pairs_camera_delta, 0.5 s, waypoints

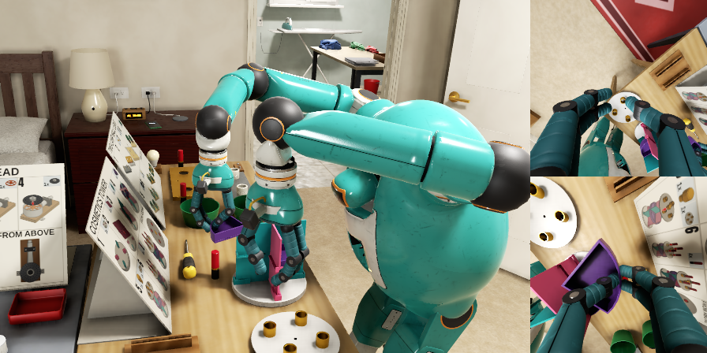R -117 106 1142, -4 93 36, -98 -10 14, 0, tips 0 -5 144, 12 8 146, -12 8 146. L 9 143 789, -4 93 37, -84 -23 48, 18, tips 0 18 146, 12 -17 146, -12 -17 146. Base. Camera 1524, 3 -93 -37

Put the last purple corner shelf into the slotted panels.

R: position x=+68 y=-12 z=-17 rotation rx=+2.0 ry=-50.1 rz=-18.0 grip=+1 thumb thumb_x=+0 thumb_y=+23 thumb_z=-15 index index_x=+0 index_y=-21 index_z=-11 middle middle_x=+0 middle_y=-21 middle_z=-11 | L: position x=+0 y=+0 z=+0 grip=+1 thumb thumb_x=+0 thumb_y=+1 thumb_z=-1 index index_x=+0 index_y=+0 index_z=+0 middle middle_x=+0 middle_y=+0 middle_z=+0
